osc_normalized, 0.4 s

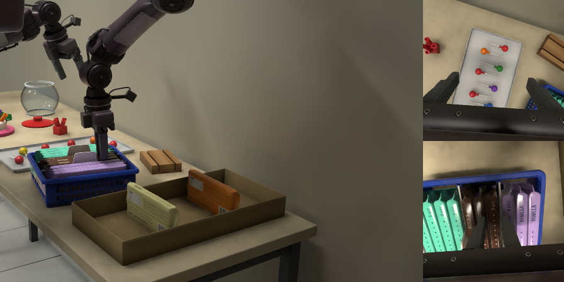R 314 -146 100, 7 -2 -100, -38 -92 0, 24. L 450 161 241, 37 -6 -93, -2 -100 6, 110. Base. Camera -587 -1284 564, 73 62 -28, 66 -75 4

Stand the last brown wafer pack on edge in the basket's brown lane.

[0.008, -0.003, 0.201, 0.026, 0.069, 0.001, 0.56, 0.000, 0.000, 0.000, 0.000, 0.000, 0.000, -1.00, 0.000, 0.000, 0.000]
